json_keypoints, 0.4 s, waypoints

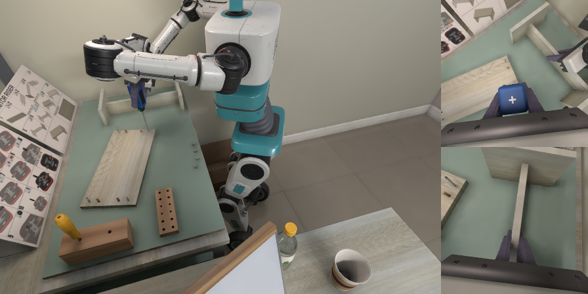R 597 -104 799, 30 17 -94, 50 -87 0, 16. L 479 85 956, 30 0 -95, 1 -100 0, 42. Base. Camera -105 863 1534, 20 -69 -69, -97 -25 -4
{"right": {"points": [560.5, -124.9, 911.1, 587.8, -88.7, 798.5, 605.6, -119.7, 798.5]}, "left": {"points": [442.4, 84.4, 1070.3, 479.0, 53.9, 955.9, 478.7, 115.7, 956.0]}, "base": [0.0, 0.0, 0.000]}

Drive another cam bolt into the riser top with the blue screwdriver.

{"right": {"points": [560.7, -125.2, 911.1, 591.3, -95.3, 798.6, 601.3, -112.6, 798.5]}, "left": {"points": [439.9, 82.4, 1069.6, 476.6, 56.9, 955.3, 476.3, 108.9, 955.4]}, "base": [-0.1, 0.0, 0.000]}
